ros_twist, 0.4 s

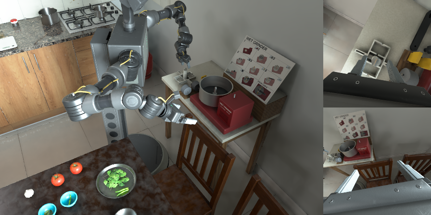R 355 -531 501, 68 44 -59, 58 -81 5, 110. L 397 414 134, 25 26 -93, 73 -69 0, 57. Base. Camera 296 -1383 1314, -4 74 -67, 100 4 -1

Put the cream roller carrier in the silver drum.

right_twist: {linear: {x: 0.000, y: 0.000, z: 0.000}, angular: {x: 0.00, y: 0.00, z: 0.00}}
right_gripper: {position: 0.110}
left_twist: {linear: {x: 0.000, y: -0.002, z: -0.050}, angular: {x: -0.02, y: 0.01, z: 0.00}}
left_gripper: {position: 0.054}
cmd_vel: {linear: {x: 0.000, y: 0.000}, angular: {z: 0.000}}
